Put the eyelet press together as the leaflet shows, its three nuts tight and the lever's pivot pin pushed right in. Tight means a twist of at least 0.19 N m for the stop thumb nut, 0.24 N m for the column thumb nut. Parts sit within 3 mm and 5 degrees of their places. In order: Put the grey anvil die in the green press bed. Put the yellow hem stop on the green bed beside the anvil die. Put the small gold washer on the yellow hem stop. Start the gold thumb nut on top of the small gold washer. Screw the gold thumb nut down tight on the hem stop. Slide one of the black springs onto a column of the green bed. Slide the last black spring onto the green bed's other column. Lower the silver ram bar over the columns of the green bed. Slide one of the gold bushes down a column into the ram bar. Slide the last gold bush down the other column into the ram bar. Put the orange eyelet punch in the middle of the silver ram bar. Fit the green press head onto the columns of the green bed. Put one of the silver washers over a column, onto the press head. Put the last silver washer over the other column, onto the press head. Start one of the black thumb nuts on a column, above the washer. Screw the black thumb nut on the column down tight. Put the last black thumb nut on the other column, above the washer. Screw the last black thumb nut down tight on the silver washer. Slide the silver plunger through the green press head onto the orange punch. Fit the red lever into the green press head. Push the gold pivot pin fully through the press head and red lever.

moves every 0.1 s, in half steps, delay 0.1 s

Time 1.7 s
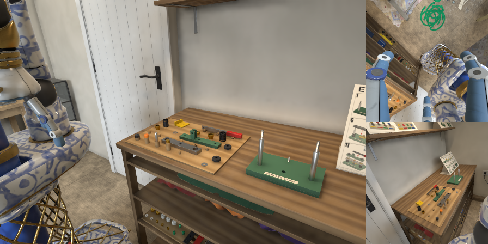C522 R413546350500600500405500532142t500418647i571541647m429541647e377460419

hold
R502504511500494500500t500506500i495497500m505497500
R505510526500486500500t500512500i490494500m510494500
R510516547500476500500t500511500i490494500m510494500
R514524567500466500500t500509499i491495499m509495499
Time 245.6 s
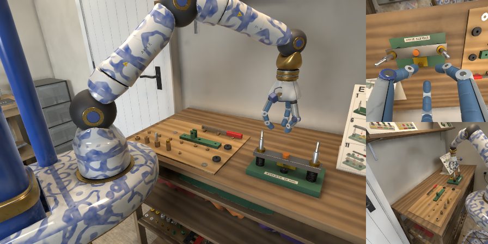C522 R573572410500600500475500597039t500472646i524514647m476514647e497483397

R461518596500530502500
R458522591500530502500
R452524588502530500500
R444522586502530500500
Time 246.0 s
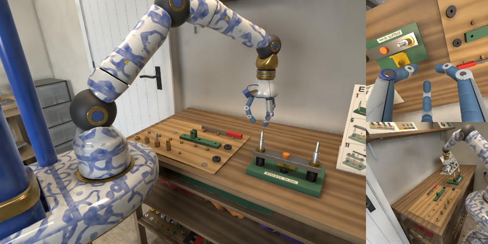C522 R565575428500600500495500600040t500472646i524514647m476514647e494483405

R439522583500530500500e465496548
R434524578500532500500e461496547
R427524570500532502500
R424522565500530502500
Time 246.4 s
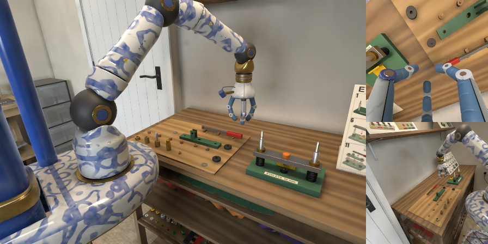C522 R549581448500600500522500598040t500472646i524514647m476514647e484481417

R419522560500530500500
R414524555500530500500
R411526550500528500500
R415528545500528502500
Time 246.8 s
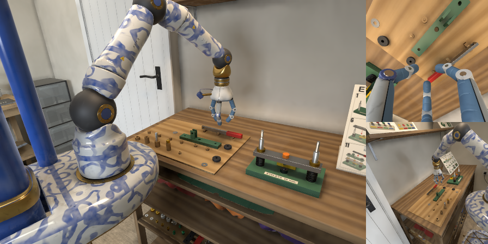C522 R530587460500600500543500590040t500472646i524514647m476514647e474479423

R420528538502526502500
R432526528502520500500
R451522520500514500500
R468514514500508500500
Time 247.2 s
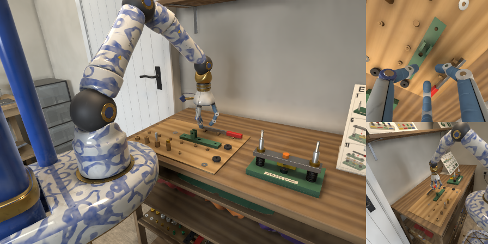C522 R516593467500600500557500582040t500472646i524514647m476514647e466479427

R487506505
hold
R500500498
R500500500
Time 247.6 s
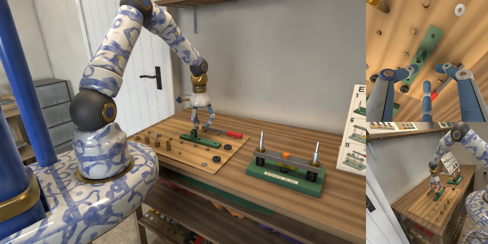C522 R514594468500600500558500581040t500472646i524514647m476514647e466479427

Rt500481500i492495501m508495501
Rt500477500
Rt500480500i491495501m509494501
Rt500491500i491495499m509495499
hold
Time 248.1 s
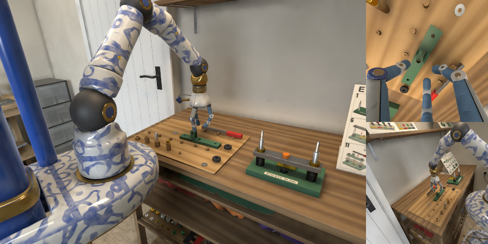C522 R514594468500600500558500581042t500449647i516509648m485509648e466479427

hold
R500500500500502500500
hold
hold
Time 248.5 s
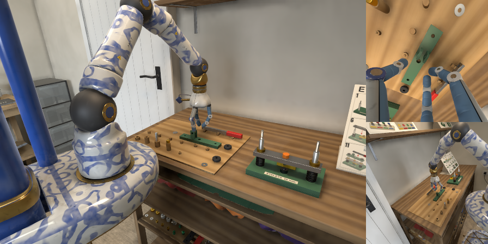C522 R514594468500600500559500581035t500448647i510506647m490506647e466479427

hold
R500516498
R503534497
R505552497500498502500
R505560497e517532526
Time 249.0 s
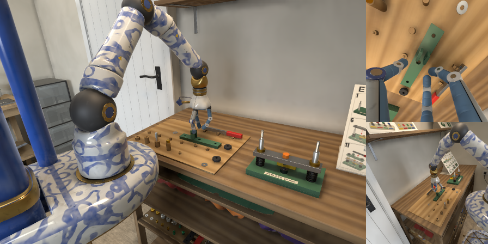C522 R514599467500600500559500581035t500448647i510506647m490506647e468482430

R503552497e511528523
R500538498500500498500e510518512
R500520498
hold
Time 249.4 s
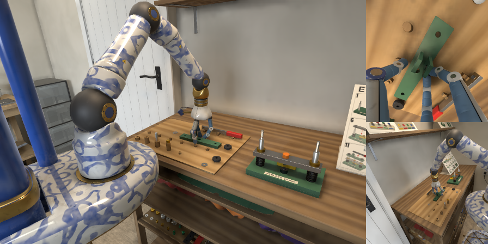C522 R515609467500600500558500581035t500448647i510506647m490506647e470487433

hold
Rt500503500i498499500m503499500
Rt500505500i496498500m504497500
Ri496497500m505497500
Rt500505500i495497500m505497500
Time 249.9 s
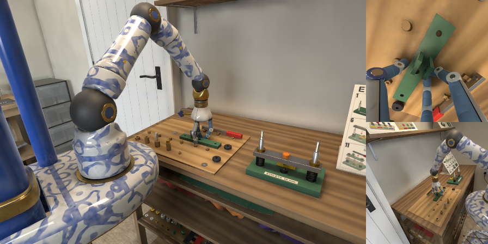C522 R515609467500600500558500581029t500451647i508505647m492505647e471487433

R498502500t500506499i493496496m508495495
Rt500519496i480489484m522487483
Rt500531491i470483470m532481469
Rt500533489i468483467m534482465
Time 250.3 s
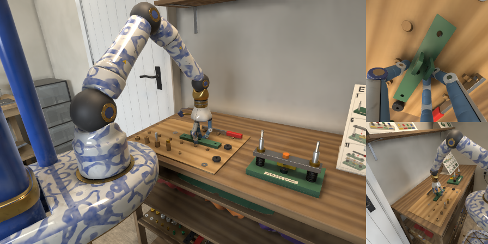C522 R515609467500600500558500581022t500455646i505501645m494502646e471487433

Rt500534488i467482467m535481465
Rt500534489m535482466
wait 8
R502496502
R502486502
R500474502
R500466498
